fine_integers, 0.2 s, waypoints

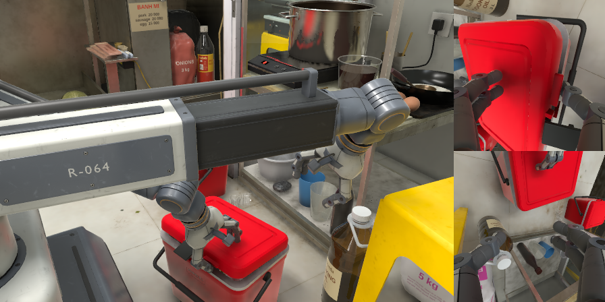R 647 -170 440, 1 49 -87, -16 86 48, 64, tips 0 -41 146, 12 40 147, -12 40 147. L 488 -61 256, 44 13 -89, -85 -24 -46, 72, tips 0 46 145, 12 -44 146, -12 -44 146. Camera 150 -656 864, 45 76 -46, 86 -51 0
64723,-16951,43966,-2416,29801,7838,6360,0,-4095,14575,1152,3975,14684,-1151,3975,14684,48828,-6073,25631,-21739,16433,-3965,7236,0,4556,14543,1152,-4393,14636,-1151,-4387,14635

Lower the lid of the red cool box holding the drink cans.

65821,-13340,40272,-2666,29310,9073,6320,0,-4011,14589,1152,4009,14686,-1151,4009,14686,48163,-6261,24507,-21765,16451,-3934,7182,0,4468,14544,1152,-4430,14636,-1151,-4425,14636
